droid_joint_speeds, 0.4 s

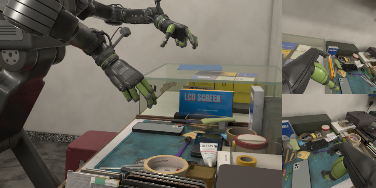R joints 78 38 -109 129 22 -86 153, 429 -83 141, 27 44 -86, 78 -62 -6, 60, tips 15 9 124, 24 85 125, 6 85 125, -10 40 66, -22 39 59. L joints 36 81 -41 121 -102 30 -113, 470 235 282, 14 -75 -64, -98 -18 0, 96, tips 15 12 123, 23 -103 125, 6 -105 125, -10 -40 66, -21 -39 60. Torso joints 449. Base. Camera 694 -947 349, -29 93 -21, 95 30 -1

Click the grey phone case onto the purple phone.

[0.13, 0.87, -0.23, 0.16, -0.62, 1.22, -0.40, 0.37, 0.000, 0.000, 0.000, 0.000, 0.000, 0.000, 0.000, 0.000, 0.000, 0.000, 0.000, 0.000, 0.000, 0.000, 0.000, 0.00, -0.01, 0.00, -0.02, 0.02, 0.00, -0.03, 0.00, 0.000, 0.000, 0.000, 0.000, 0.000, 0.000, 0.000, 0.000, 0.000, 0.000, 0.000, 0.000, 0.000, 0.000, 0.000, 0.000, 0.000, 0.000, 0.000]
